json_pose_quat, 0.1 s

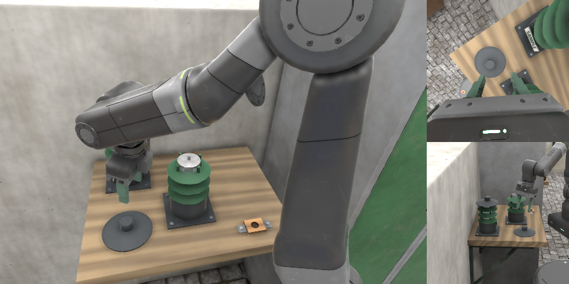R 485 112 139, 15 1 -99, 61 -79 9, 58. Camera 19 290 596, 61 -56 -56, -64 -77 6
{"arm": {"position": [0.485, 0.112, 0.139], "rotation": [0.021, 0.943, 0.323, 0.073], "gripper": 0.058}}

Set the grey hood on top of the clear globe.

{"arm": {"position": [0.487, 0.130, 0.101], "rotation": [0.010, 0.926, 0.376, 0.029]}}
